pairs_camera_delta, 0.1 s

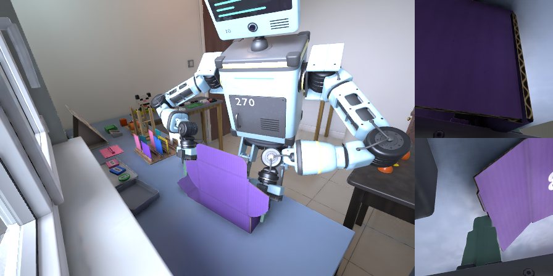R -96 165 892, -3 100 7, 68 8 -73, 0. L 179 271 652, -23 97 -5, 77 15 -62, 16. Base. Camera 552, -7 -91 -41

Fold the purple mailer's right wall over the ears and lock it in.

R: position x=+16 y=+5 z=-14 rotation rx=-6.4 ry=+0.8 rz=-8.1 grip=+1 | L: position x=+0 y=+14 z=+5 rotation rx=-2.0 ry=-1.2 rz=-0.3 grip=-1 | base forward=+0 left=+0 turn_left=+0.0
